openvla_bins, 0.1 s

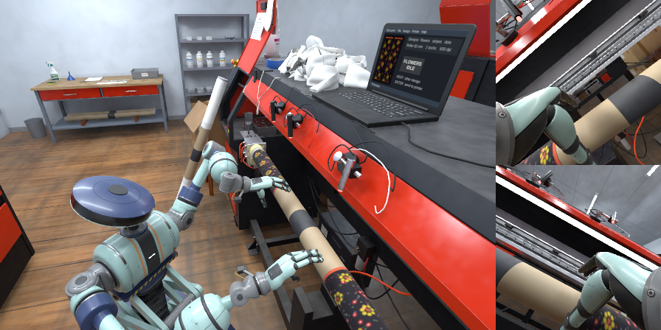R 178 311 828, 84 22 49, 43 -83 -36, 96, tips 15 -11 124, 21 103 125, 3 105 126, -13 104 122. L 117 134 1112, 57 63 54, -79 60 13, 96, tips 15 11 123, 22 -106 124, 4 -107 125, -13 -107 122. Camera 1620, 0 -88 -47

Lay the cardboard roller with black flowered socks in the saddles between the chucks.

113 129 124 128 128 128 255 128 128 128 128 128 128 128 128 128 128 128 128 114 128 124 128 128 128 255 128 128 128 128 128 128 128 128 128 128 128 128
